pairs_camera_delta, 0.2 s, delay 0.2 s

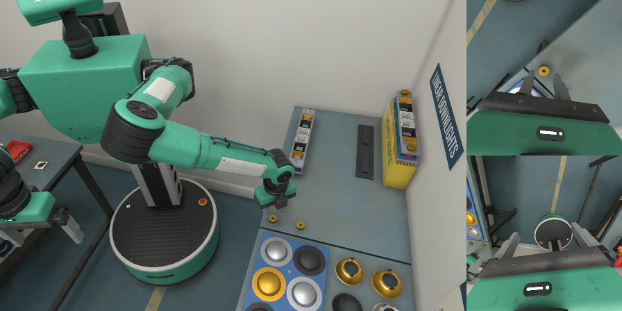R -369 164 592, 6 69 72, -100 6 2, 110. L 124 172 914, 5 69 72, 92 -31 23, 39. Base. Camera 1633, -6 -69 -72

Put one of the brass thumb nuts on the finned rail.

R: position x=+0 y=+0 z=+0 rotation rx=+0.0 ry=+0.0 rz=+0.0 | L: position x=+0 y=+7 z=+7
